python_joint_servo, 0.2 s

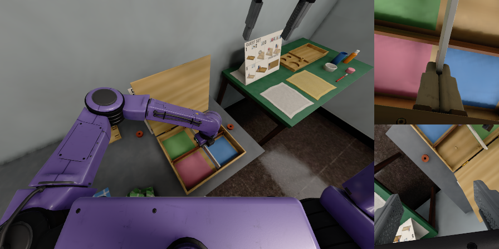R joints 152 25 49 67 12 -136 80, 499 -210 564, 0 0 -100, 0 100 0, 94. L joints 93 3 71 96 -65 -85 -30, 381 -82 113, 2 2 -100, 53 -85 0, 5. Torso joints 809. Base. Head 0 57. Camera 120 -1 711, 54 0 -84, 0 -100 0
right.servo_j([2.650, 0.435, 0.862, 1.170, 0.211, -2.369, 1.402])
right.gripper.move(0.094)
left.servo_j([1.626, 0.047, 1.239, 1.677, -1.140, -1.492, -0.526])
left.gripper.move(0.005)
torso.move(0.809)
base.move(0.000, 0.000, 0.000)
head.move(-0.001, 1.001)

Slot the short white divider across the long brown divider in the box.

right.servo_j([2.650, 0.435, 0.862, 1.171, 0.210, -2.369, 1.402])
left.servo_j([1.608, 0.040, 1.226, 1.665, -1.167, -1.471, -0.542])
left.gripper.move(0.000)
head.move(-0.001, 1.000)
